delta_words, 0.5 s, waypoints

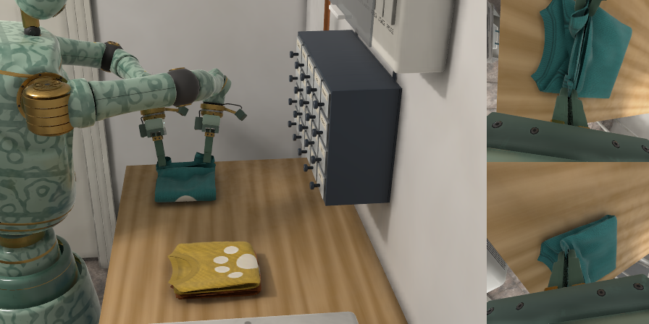R -110 822 1624, -12 90 -42, 6 -41 -91, 4. L -236 824 1608, 16 91 -39, 6 -40 -91, 4. Base. Camera 1631, 0 46 89, 100 1 0

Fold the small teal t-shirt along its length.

R down 3 away 1 tipaway 0 close 4 L left 1 down 2 away 1 tipaway 0 close 4 B500500500
